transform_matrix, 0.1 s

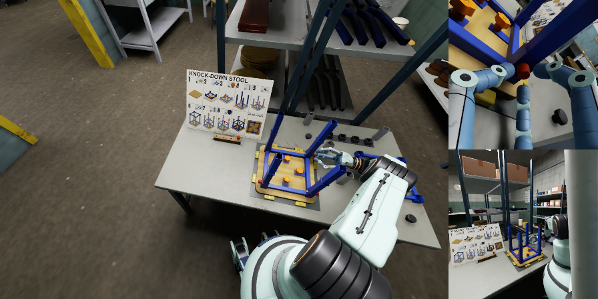R 370 -359 58, 53 84 -11, 83 -49 25, 26, tips 0 -20 146, 18 12 146, -18 10 146. Base. Camera 42 195 783, 54 -12 -84, -21 -98 0
matrix: -0.161 0.835 0.527 0.370 0.222 -0.489 0.843 -0.359 0.962 0.252 -0.106 0.058; gripper: 0.026; thumb: 0.000 -0.020 0.146; index: 0.018 0.012 0.146; middle: -0.018 0.010 0.146
base: 0.000 0.000 0.000

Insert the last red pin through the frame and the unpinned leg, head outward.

matrix: -0.160 0.830 0.534 0.366 0.262 -0.486 0.834 -0.371 0.952 0.273 -0.140 0.084; gripper: 0.036; thumb: 0.000 -0.026 0.146; index: 0.022 0.013 0.146; middle: -0.023 0.014 0.146
